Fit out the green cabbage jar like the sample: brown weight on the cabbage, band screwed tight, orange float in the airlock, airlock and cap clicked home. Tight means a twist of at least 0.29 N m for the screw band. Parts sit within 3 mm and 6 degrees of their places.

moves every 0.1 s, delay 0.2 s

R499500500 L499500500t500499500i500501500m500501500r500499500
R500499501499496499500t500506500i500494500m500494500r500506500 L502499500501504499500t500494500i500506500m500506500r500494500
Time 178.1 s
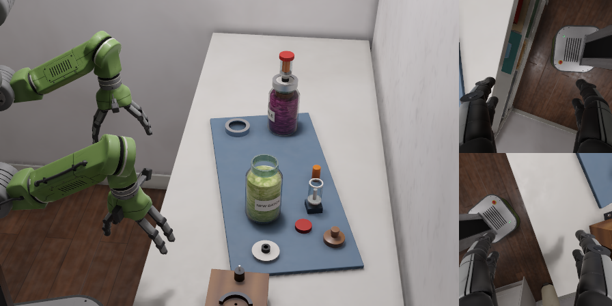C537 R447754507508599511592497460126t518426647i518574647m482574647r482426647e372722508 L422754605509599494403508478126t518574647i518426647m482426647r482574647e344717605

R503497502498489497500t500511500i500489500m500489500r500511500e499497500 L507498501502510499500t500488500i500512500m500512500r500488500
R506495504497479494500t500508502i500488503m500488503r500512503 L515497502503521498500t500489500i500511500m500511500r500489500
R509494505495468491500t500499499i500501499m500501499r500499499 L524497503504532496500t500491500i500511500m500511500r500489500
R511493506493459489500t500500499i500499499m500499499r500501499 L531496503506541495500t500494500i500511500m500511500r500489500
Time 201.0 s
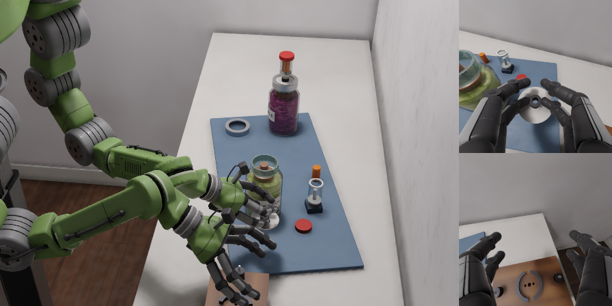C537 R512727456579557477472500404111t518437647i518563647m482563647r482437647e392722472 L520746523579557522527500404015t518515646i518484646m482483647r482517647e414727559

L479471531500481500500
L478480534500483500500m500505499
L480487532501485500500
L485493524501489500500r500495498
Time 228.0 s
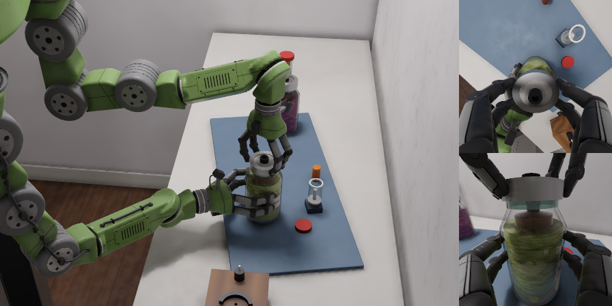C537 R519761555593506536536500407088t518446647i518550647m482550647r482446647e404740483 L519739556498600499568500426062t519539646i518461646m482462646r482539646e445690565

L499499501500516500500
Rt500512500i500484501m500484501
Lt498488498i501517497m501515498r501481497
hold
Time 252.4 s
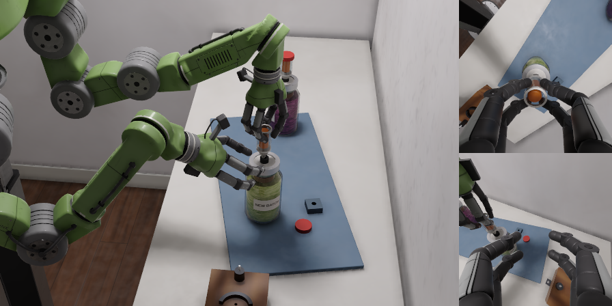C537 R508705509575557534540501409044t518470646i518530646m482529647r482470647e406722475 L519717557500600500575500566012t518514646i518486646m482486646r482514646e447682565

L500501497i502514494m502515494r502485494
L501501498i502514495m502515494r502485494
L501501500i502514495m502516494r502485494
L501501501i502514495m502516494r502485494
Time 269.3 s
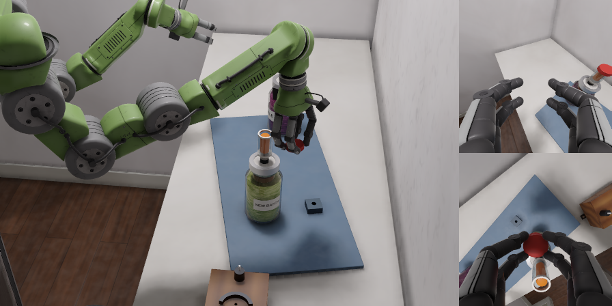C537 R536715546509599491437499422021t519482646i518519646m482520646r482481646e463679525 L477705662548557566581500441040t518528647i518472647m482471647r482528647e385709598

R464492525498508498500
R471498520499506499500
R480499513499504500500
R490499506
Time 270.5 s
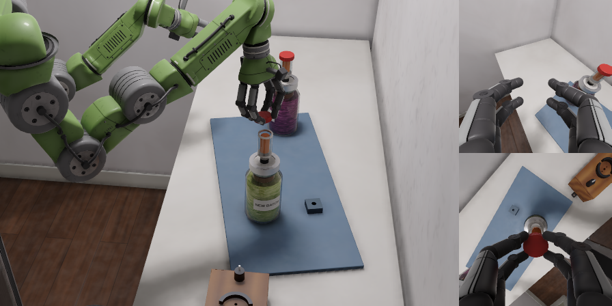C537 R517706559511598486425500434021t519482646i518519646m482520646r482481646e450674529 L477705662548557566581500441040t518528647i518472647m482471647r482528647e385709598

R502514495e501511497
R500511496e499506498
R499507498
R499504499
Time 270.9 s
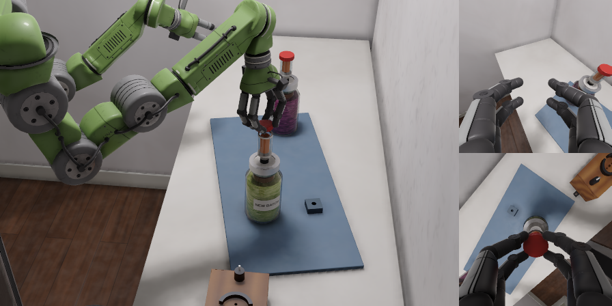C537 R518712558511599487424500435021t519482646i518519646m482520646r482481646e450679528 L477705662548557566581500441040t518528647i518472647m482471647r482528647e385709598

R500501499
R501501498e500498499 Le501501500
R501501497e502497498
R500500497504500503500e505498496
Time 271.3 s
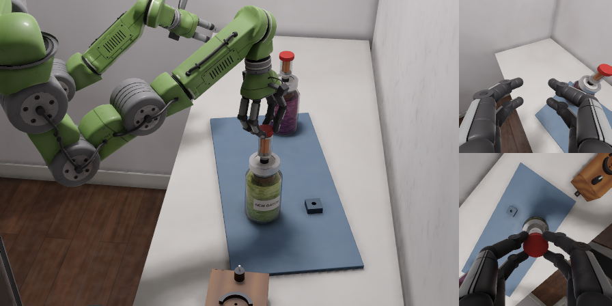C537 R519715557511599487424500435021t519482646i518519646m482520646r482481646e450681528 L477705662548557566581500441040t518528647i518472647m482471647r482528647e385709598

R500500497507500506500
R501500497509500507500
R500501498509500507500
hold
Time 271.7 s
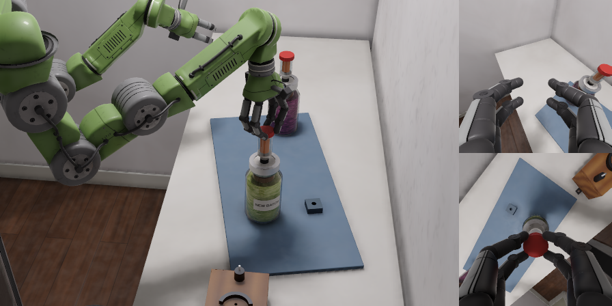C537 R519715556507599492424500435021t519482646i518519646m482520646r482481646e451679527 L477705662548557566581500441040t518528647i518472647m482471647r482528646e385709598

R499500499502500501500
hold
Ri501485494m501486495r501516494
hold
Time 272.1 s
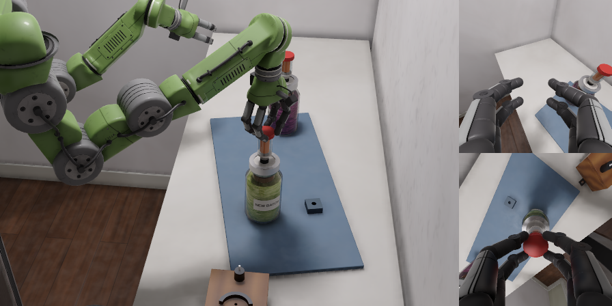C537 R520716556501600500424500435021t519482646i518519646m482520646r482481646e454679525 L477705661548557566581500441040t518528647i518472647m482471647r482528647e385709598

R498503499i501485494m501486495r501516494
R499508499t499510496i501485495m501486496r501515495
R499510500i501485495m501486496r501515495
R499510500i501485495m501486496r501515495
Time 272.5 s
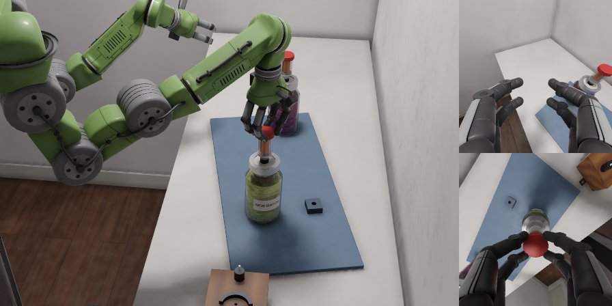C537 R519716556501600500424501435021t519482646i518519646m482520646r482481646e453680524 L477705662548557566581500441040t518528647i518472647m482471647r482528647e385709598

R499510500i501485495m501486495r501515495
R499508499i501485495m501487495r501515495
R499505499i501486495m501487496r501515495
R499501500i501486496m501487496r501515495
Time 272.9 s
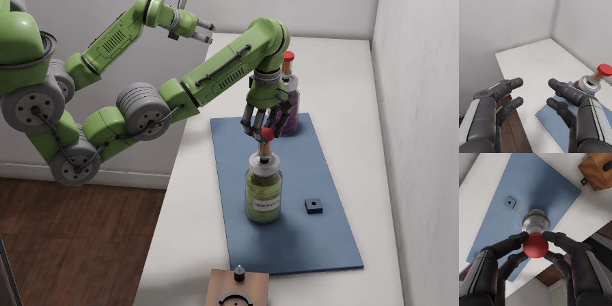C537 R520717556502600500424501435020t519483646i518519646m482520646r482481646e454681525 L477705661548557566581500441040t518528647i518472647m482471647r482528647e385709598

R499497500i501486496m501487496r501515495
R498494499i501485495m501487495r501515494
Ri501485495m501486495r501516494
Ri501484494m501486495r501516494
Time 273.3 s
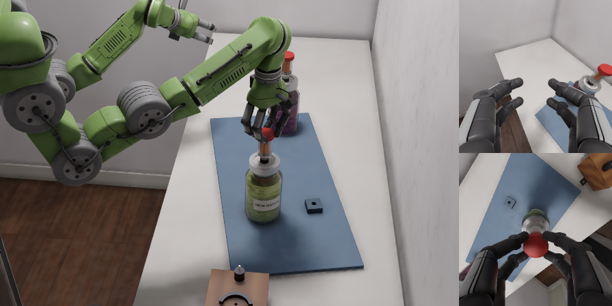C537 R520717556501600500424500435021t519483646i518519646m482520646r482481646e454680525 L477705662548557566581500441040t518528647i518472647m482471647r482528647e385709598

Ri501485494m501486495r501515494
Ri501485494m501486495r501515494
R499496500500500500500t499508497i501488496m501489497r501512496
R499497500t500503499i500496499m500496499r500504499
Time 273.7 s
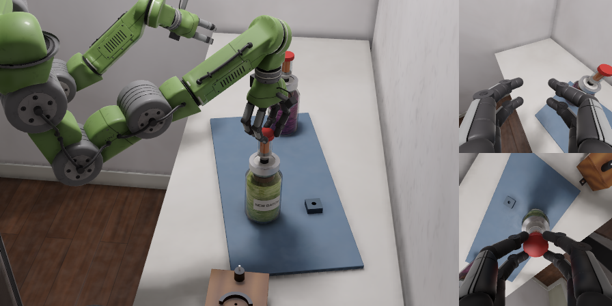C537 R520717556500600500424500435021t519482646i518519646m482520646r482481646e453680524 L477705662548557566581500441040t518528647i518472647m482471647r482528647e385709598

R498498500t500499500i500501500m500501500r500499500
Rt500499500i500501500r500499500
R498498499t500498500i500501500m500501500r500498500
R499495499t500498500i500502500m500502500r500498500
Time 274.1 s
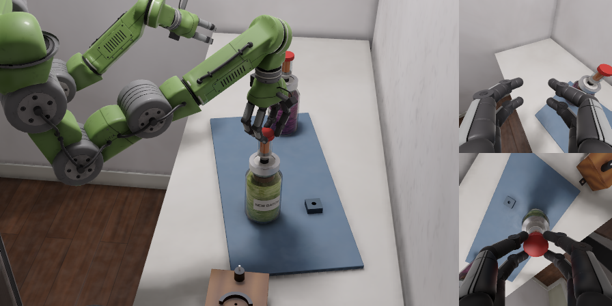C537 R520717556500600500424500435024t519481646i518521646m482522647r482479646e453680525 L477705662548557566581500441040t518528647i518472647m482471647r482528647e385709598

R499491499t500494500i500505500m500506500r500495500
R499486496500498498500t500488500i500511500m500511500r500489500
R499483492499495495500m500509500r500491500
R500481486498491490500m500505500
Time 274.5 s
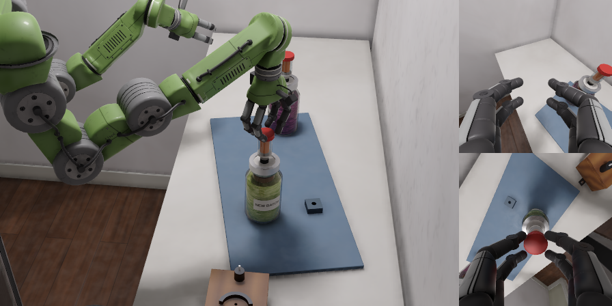C537 R520714556500600500424500435030t519477646i518523647m482525647r482476646e454678525 L477705662548557566581500441040t518528647i518472647m482471647r482528647e385709598

R500481480498488486500
R501482474497485482500
R502484471495483480500
R502485469493483480500
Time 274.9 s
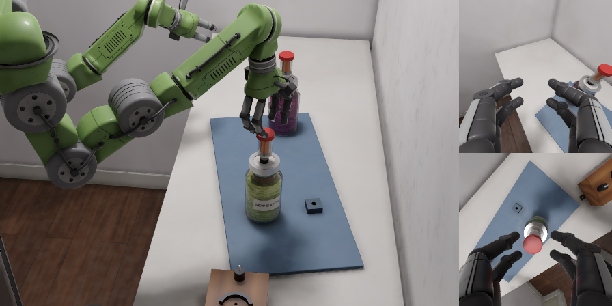C537 R521707551514599499434509426050t519467647i518533647m482533647r482468647e448678521 L477705662548557566581500441040t518528647i518472647m482471647r482528647e385709598

R502486470492483480500
R502487470490484479500
R503486470489485479500
R502486470488486479500
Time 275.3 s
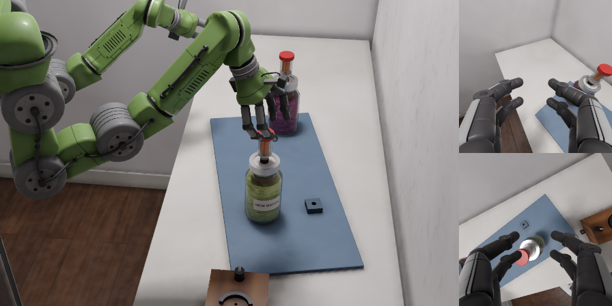C537 R523700538543590499459519411050t519467647i518533647m482533647r482467647e439690515 L477705662548557566581500441040t518528647i518472647m482471647r482528647e385709598

R502486470487487480500
R502488473488488482500
R502489477489490484500
R501493483492494488500
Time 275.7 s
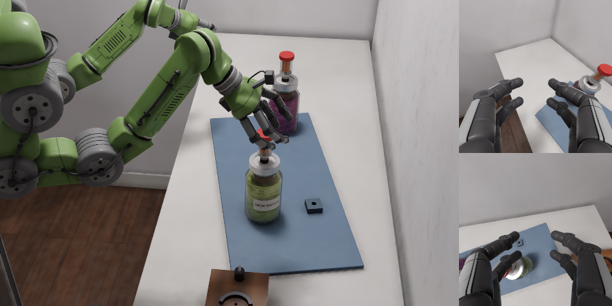C537 R525694525569572498485511402050t519467647i518533647m482533647r482467647e428701509 L477705662548557566581500441040t518528647i518472647m482471647r482528647e385709598

R501495490495497492500
R500498495497498496500
hold
Re525521505
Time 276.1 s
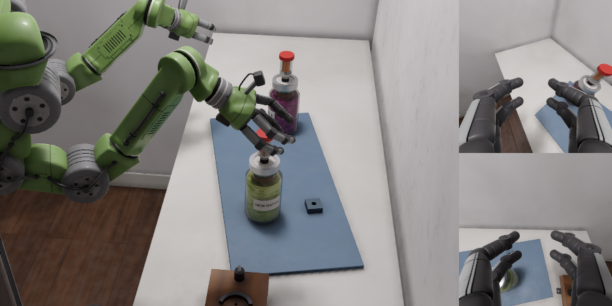C537 R527690518582558498497501400050t519467647i518533647m482533647r482467647e422708506 L477705661548557566581500441040t518528647i518472647m482471647r482528647e385709598

hold
hold
hold
R499499500
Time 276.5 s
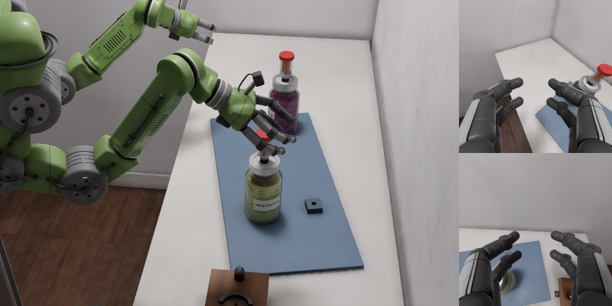C537 R527690517582557498498500400050t519467647i518533647m482533647r482467647e422708505 L477705662548557566581500441040t518528647i518472647m482471647r482528647e385709598

hold
hold
hold
hold
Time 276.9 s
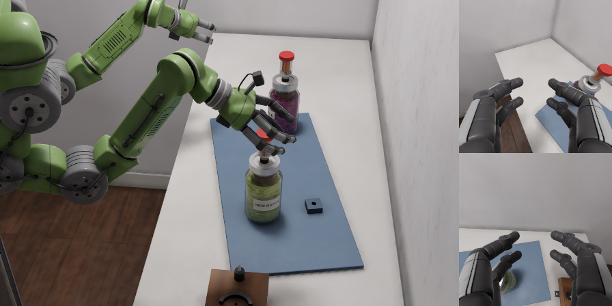C537 R527690517582557498498500400050t519467647i518533647m482533647r482467647e422708505 L477705662548557566581500441040t518528647i518472647m482471647r482528647e385709598

done
